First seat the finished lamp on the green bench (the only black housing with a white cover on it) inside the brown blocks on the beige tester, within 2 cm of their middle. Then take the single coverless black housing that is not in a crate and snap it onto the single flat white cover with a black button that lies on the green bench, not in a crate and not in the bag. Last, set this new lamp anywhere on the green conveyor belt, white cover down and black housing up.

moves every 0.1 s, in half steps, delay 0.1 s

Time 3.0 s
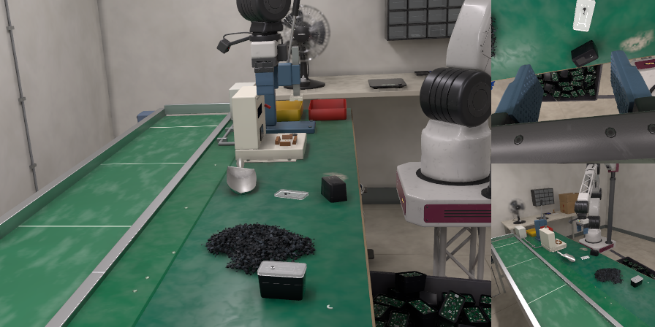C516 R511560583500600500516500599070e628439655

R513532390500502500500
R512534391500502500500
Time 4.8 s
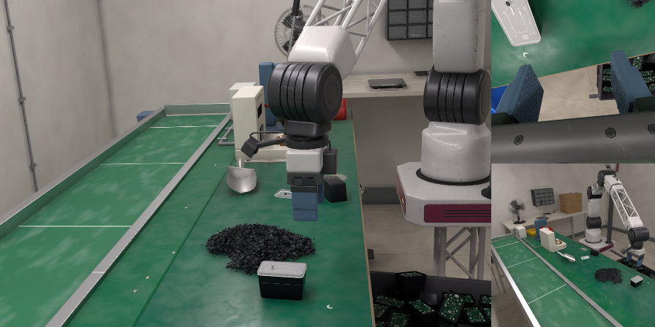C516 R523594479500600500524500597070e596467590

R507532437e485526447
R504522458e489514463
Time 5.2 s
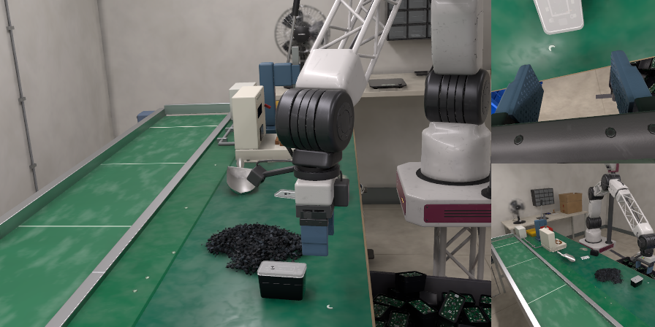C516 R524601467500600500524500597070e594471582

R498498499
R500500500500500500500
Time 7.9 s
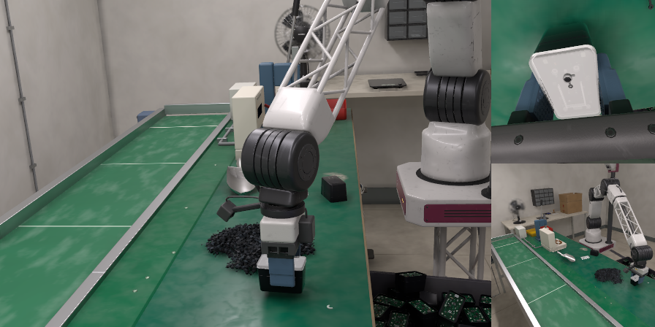C516 R511613472500600500525500597042e586476581

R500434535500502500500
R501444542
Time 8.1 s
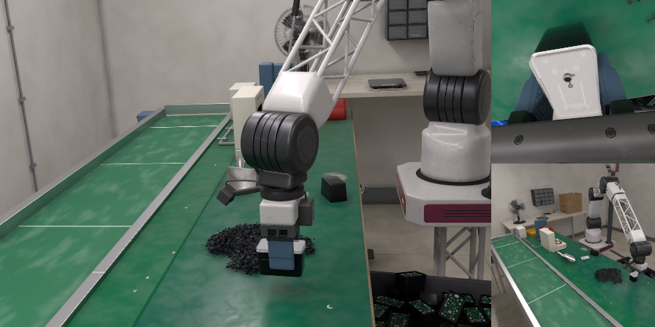C516 R511605475500600500525500597043e588471585

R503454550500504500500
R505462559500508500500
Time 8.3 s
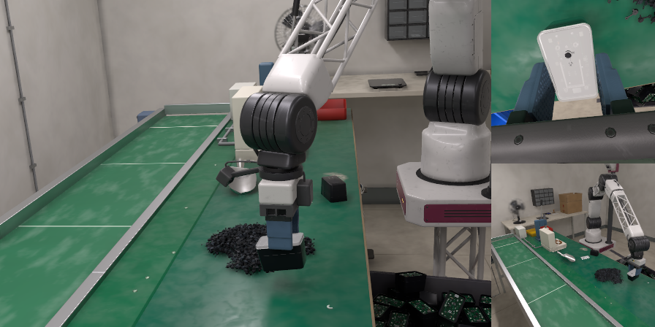C516 R511601479500600500526500597044e589469587

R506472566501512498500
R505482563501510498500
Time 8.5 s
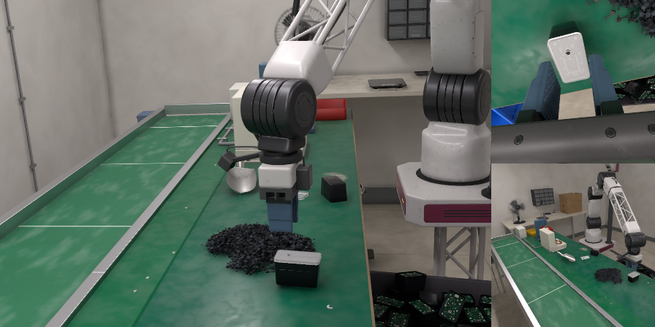C516 R512596487500600499530501595025e592463595

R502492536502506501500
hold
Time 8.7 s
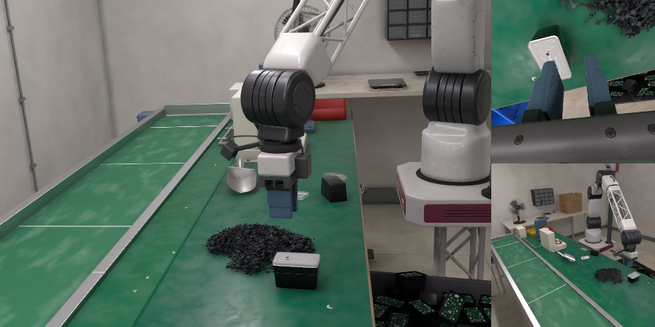C516 R512594493500600500533500594025e593461598

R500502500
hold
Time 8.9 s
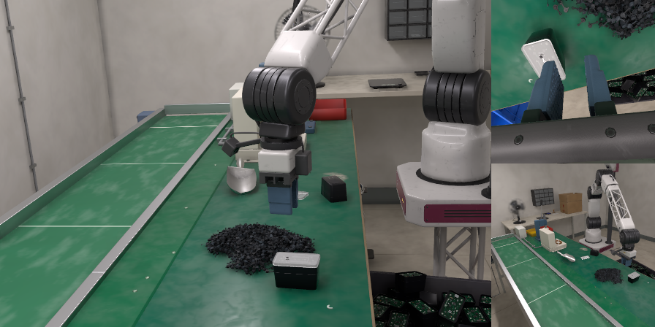C516 R512594493500600500533500594025e593461598

R506502494500500500540
R517506482500498500540
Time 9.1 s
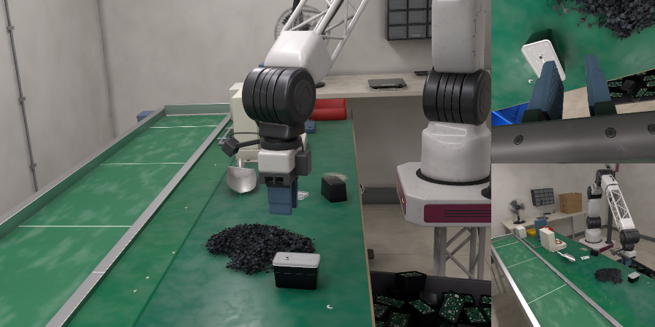C516 R513594493500600500534500594025e593461598

R530514469500496500540
R543522453500492500537
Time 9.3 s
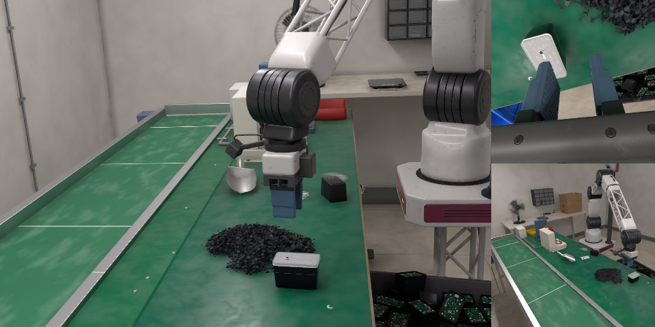C516 R516596490500600500532500595048e594462596

R550524446500490500500
R554524443500490500500
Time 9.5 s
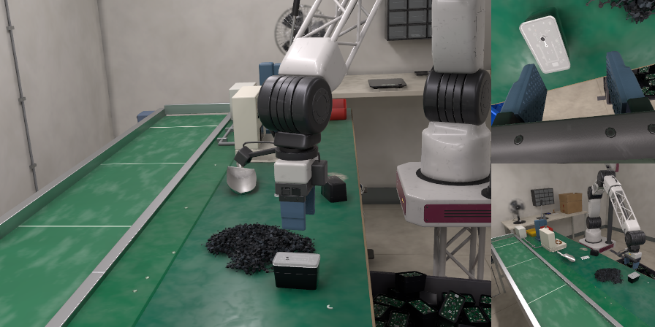C516 R521598484500600500529500596070e595464593

R544522452500492500500
R535520465
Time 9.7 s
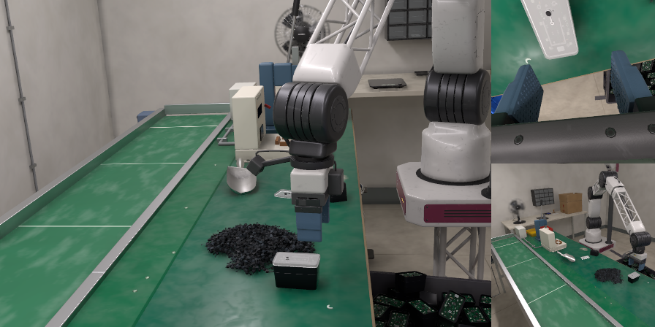C516 R526601479500600501526500597070e596465589

R519512479498498499500
hold
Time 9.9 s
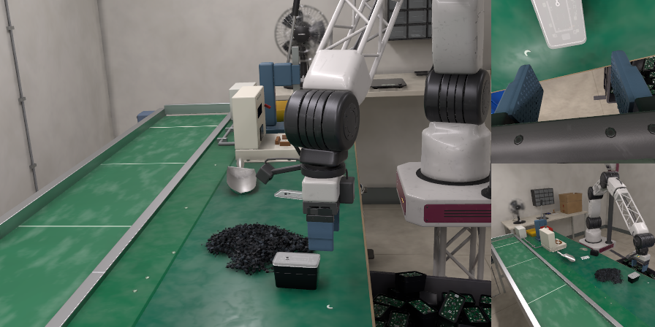C516 R528602476500600500525500597070e597466587

R501502498
hold
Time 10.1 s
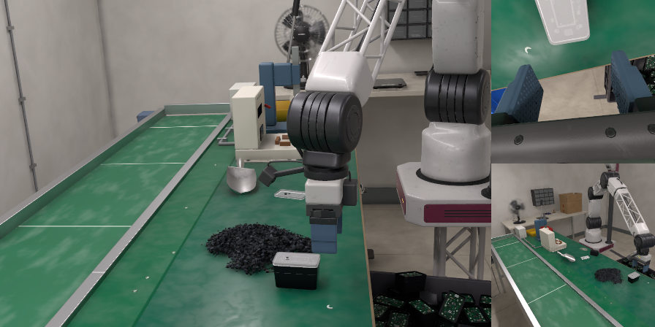C516 R529603476500600500525500597070e597466587

R500500500
R495504501
R484512504
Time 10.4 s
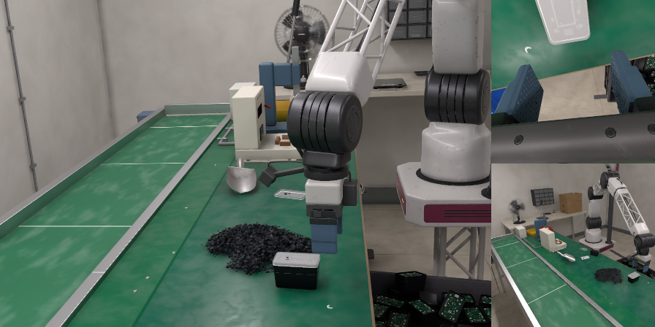C516 R528603476500600500525500597070e596466587

R473526507
R463538508
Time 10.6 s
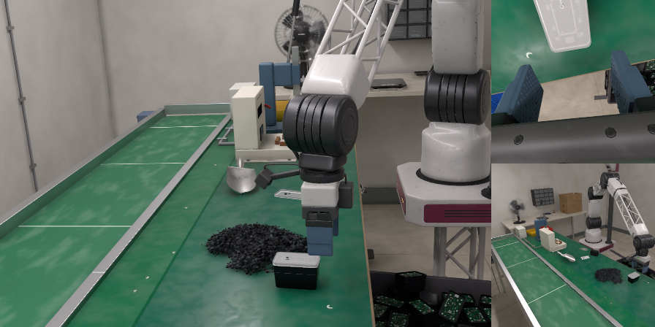C516 R525605477500600500525500597070e595468586

R462548510
R466550510
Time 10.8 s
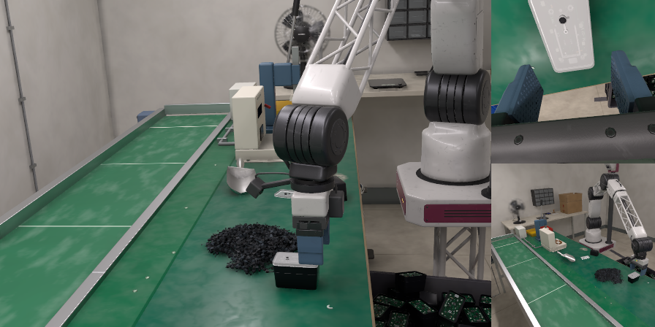C516 R521610477500600500525500597070e592470585

R475546506
R485534503
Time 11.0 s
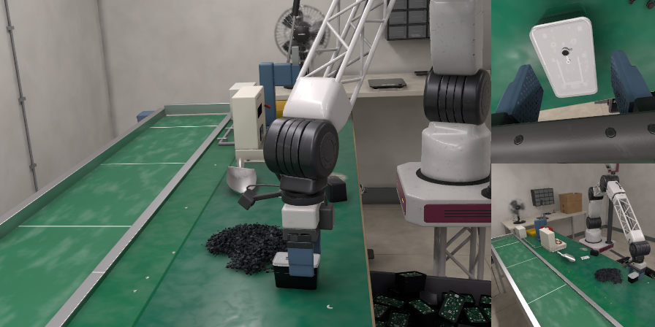C516 R518615478500600500525500597070e589473583

R492520502
R496510502
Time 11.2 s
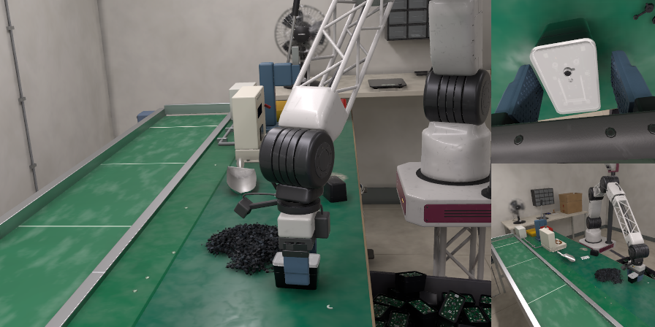C516 R518617478500600500525500597070e588474583

hold
R500500500500500500460
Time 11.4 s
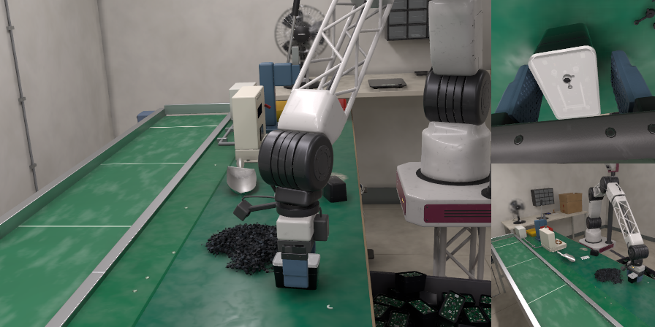C516 R517618479500600500525500597070e588475582

R500500500500500500460
R500500500500500500460
R500500500500500500460
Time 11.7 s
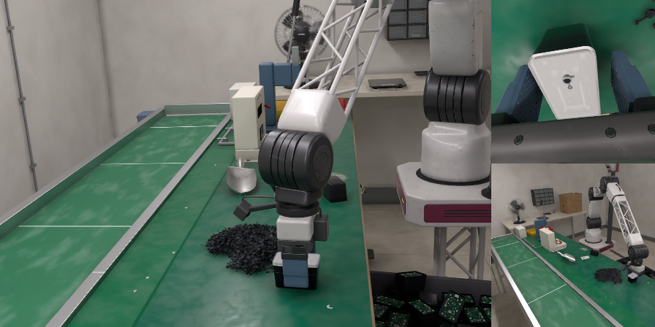C516 R517618479500600500525500597061e588475582

R500500500500500500472
hold
